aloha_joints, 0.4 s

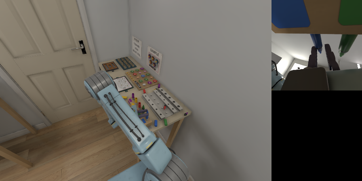R joints -20 57 -11 126 -94 112 -40, 373 -108 85, -33 -93 18, 94 -34 -1, 20. Torso joints 492. Camera 15 147 664, 67 -34 -66, -45 -89 0
[-0.341, 0.990, -0.185, 2.204, -1.633, 1.949, -0.691, 0.28, 0.492]

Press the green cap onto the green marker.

[-0.385, 0.899, -0.195, 2.212, -1.637, 2.011, -0.797, 0.40, 0.490]
